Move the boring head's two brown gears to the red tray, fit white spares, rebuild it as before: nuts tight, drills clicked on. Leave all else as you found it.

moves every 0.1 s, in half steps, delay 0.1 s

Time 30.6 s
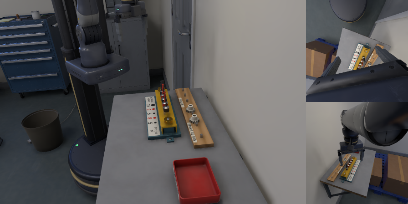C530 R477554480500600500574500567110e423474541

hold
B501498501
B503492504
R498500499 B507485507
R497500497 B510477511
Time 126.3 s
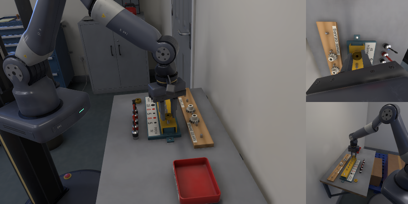C530 R507603408500600500407500462028e441493424

R491464487500528500500
R488492482500552500500
R487504482500564500500
R487506482500566500500
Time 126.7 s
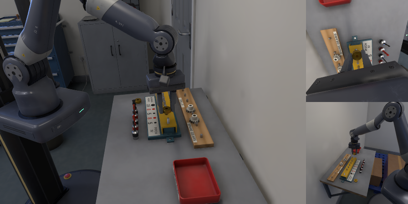C530 R506597405500600500401500488028e438491423

R484516475500576500500
R482528470500588500500
R480534469500594500500
R480534469498592499500
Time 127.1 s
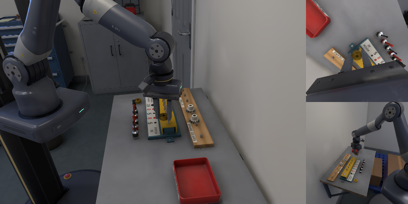C530 R503602400500600500412500547028e439492419

R480536469498588501500
R482536470500584500500
R483538472500588500500
R484540477500584500500
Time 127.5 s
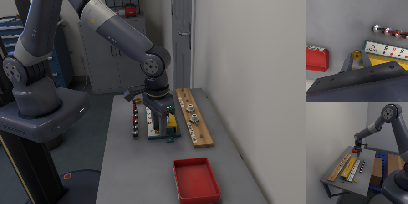C530 R499610393500600500459500591028e441496415

R490538485500554500500
R493534494
R497526497
R496518499
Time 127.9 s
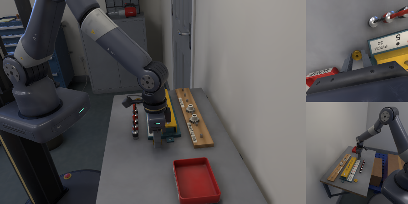C530 R497619390500600501491499600028e444499412

hold
hold
R498500499500500500516
hold
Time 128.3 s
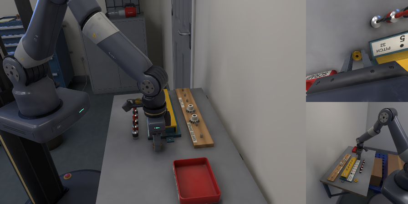C530 R497620390500600500491500600029e444500412

hold
hold
R498494501
R498472501
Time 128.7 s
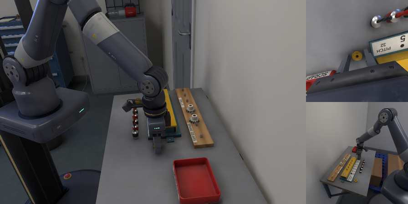C530 R497620390500600500491500600044e444500412

R499444502500502500524
R501424511500508500500
R502416528500522500500
R508434559498554499500
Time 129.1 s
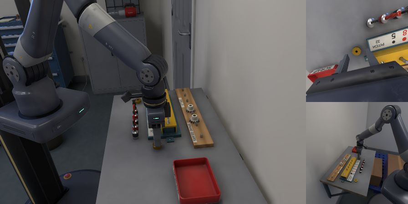C530 R498608392500600500496500600061e438492416

R513460587498586499500
R515478602500600500500
R516482604500604500500
R516484604500602500500
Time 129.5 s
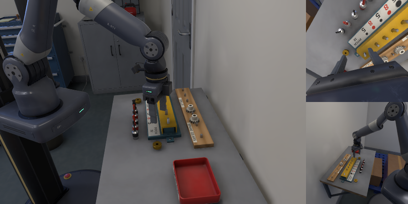C530 R501599411500600500555500583068e436489427

R516488604500602500500
R514500598501598498500
R510518580501586498500
R507552550501552498500
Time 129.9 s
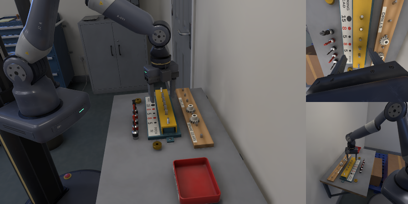C530 R504599433500600499597500524068e437489436

R502578521502520501500
R499576504
R496556499
R496528499
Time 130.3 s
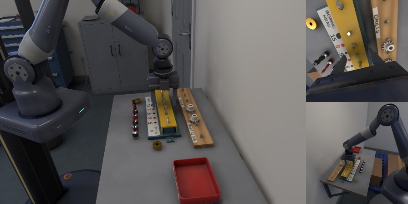C530 R505614438499600500600501508068e446496437

R498508499
hold
hold
R496498499500500500460
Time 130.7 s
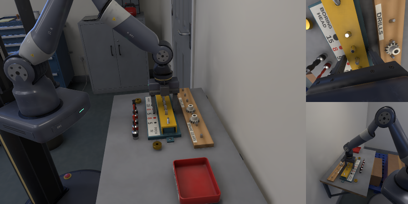C530 R505616438500600500600500509068e446497437

R496498499500500500460
R498498499501500498460
R498498499501500498460
R496498499500500500490
